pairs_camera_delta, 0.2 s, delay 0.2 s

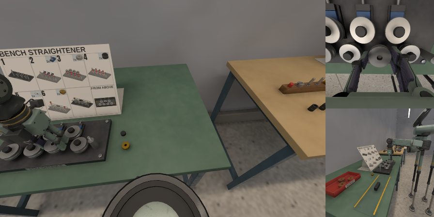R -376 120 459, 0 66 75, 99 -10 8, 53. Base. Head -7 49. Camera 496, 0 -66 -75

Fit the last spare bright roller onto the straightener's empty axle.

position x=+0 y=+7 z=+8 rotation rx=+0.1 ry=-0.1 rz=+0.0 grip=-11 | base forward=+0 left=+0 turn_left=+0.0
